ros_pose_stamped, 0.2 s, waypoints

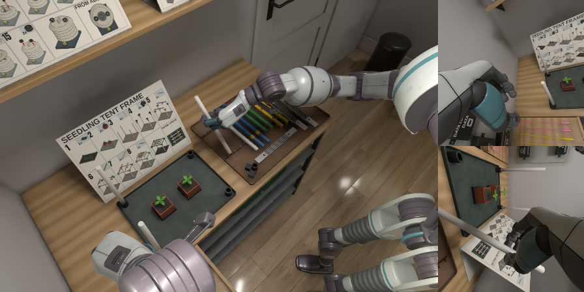R 615 -370 207, 73 -39 -56, 48 88 2, 9, tips 22 43 152, 34 72 154, 8 72 154. L 697 199 435, 0 0 -100, -94 34 0, 36, tips 21 -30 153, 34 -86 155, 9 -86 154. Base. Camera 532 303 1003, 4 -57 -82, -100 -6 -1
right_pose: {position: {x: 0.6152, y: -0.3702, z: 0.2075}, orientation: {x: 0.222, y: 0.855, z: -0.107, w: 0.457}}
right_gripper: {position: 0.0094}
right_thumb: {thumb_x: 0.0216, thumb_y: 0.0427, thumb_z: 0.1519}
right_index: {index_x: 0.0338, index_y: 0.0724, index_z: 0.1541}
right_middle: {middle_x: 0.0081, middle_y: 0.0724, middle_z: 0.1540}
left_pose: {position: {x: 0.6973, y: 0.1991, z: 0.4347}, orientation: {x: 0.573, y: -0.820, z: 0.001, w: 0.002}}
left_gripper: {position: 0.0358}
left_thumb: {thumb_x: 0.0211, thumb_y: -0.0299, thumb_z: 0.1529}
left_index: {index_x: 0.0337, index_y: -0.0859, index_z: 0.1548}
left_middle: {middle_x: 0.0087, middle_y: -0.0863, middle_z: 0.1539}
base: {forward: 0.0000, left: 0.0000, turn_left: 0.000}

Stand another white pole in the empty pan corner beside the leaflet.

right_pose: {position: {x: 0.6257, y: -0.3524, z: 0.2218}, orientation: {x: 0.192, y: 0.822, z: -0.105, w: 0.526}}
right_gripper: {position: 0.0000}
right_thumb: {thumb_x: 0.0258, thumb_y: 0.0751, thumb_z: 0.1377}
right_index: {index_x: 0.0308, index_y: 0.0557, index_z: 0.1477}
right_middle: {middle_x: 0.0072, middle_y: 0.0558, middle_z: 0.1456}
left_pose: {position: {x: 0.6973, y: 0.1992, z: 0.4350}, orientation: {x: 0.573, y: -0.820, z: 0.002, w: 0.002}}
left_gripper: {position: 0.0357}
left_thumb: {thumb_x: 0.0208, thumb_y: -0.0301, thumb_z: 0.1530}
left_index: {index_x: 0.0336, index_y: -0.0864, index_z: 0.1541}
left_middle: {middle_x: 0.0087, middle_y: -0.0865, middle_z: 0.1540}
base: {forward: -0.0001, left: 0.0001, turn_left: 0.000}
